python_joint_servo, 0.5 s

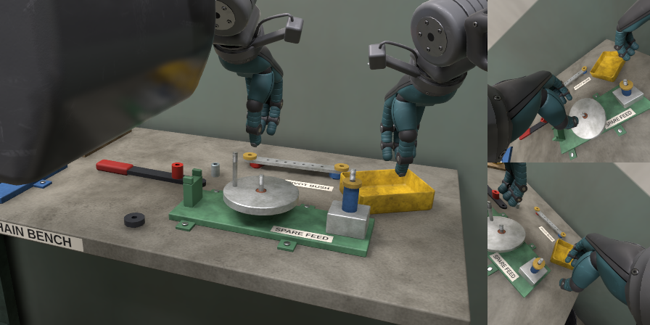R joints 19 65 -34 124 44 -61 32, 475 -258 125, 0 0 -100, 95 30 0, 38, tips 15 21 124, 21 73 125, 4 74 125, -12 74 121. L joints 67 14 -87 109 31 -96 90, 447 -69 151, 0 1 -100, -100 0 0, 39, tips 15 -20 124, 21 -74 125, 4 -74 125, -12 -74 122. Torso joints 462. Base. Camera -218 -278 383, 87 31 -38, 34 -94 1
right.servo_j([0.324, 1.126, -0.595, 2.170, 0.771, -1.060, 0.564])
right.gripper.move(0.038)
right.move_thumb(0.015, 0.021, 0.124)
right.move_index(0.021, 0.073, 0.125)
right.move_middle(0.004, 0.074, 0.125)
right.move_ring(-0.012, 0.074, 0.121)
left.servo_j([1.174, 0.248, -1.526, 1.907, 0.544, -1.673, 1.570])
left.gripper.move(0.039)
left.move_thumb(0.015, -0.020, 0.124)
left.move_index(0.021, -0.074, 0.125)
left.move_middle(0.004, -0.074, 0.125)
left.move_ring(-0.012, -0.074, 0.122)
torso.move(0.462)
base.move(0.000, 0.000, 0.000)

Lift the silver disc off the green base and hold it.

right.servo_j([0.324, 1.127, -0.595, 2.170, 0.771, -1.059, 0.563])
right.move_thumb(0.015, 0.020, 0.124)
right.move_index(0.021, 0.074, 0.125)
left.servo_j([1.156, 0.246, -1.549, 1.889, 0.520, -1.646, 1.580])
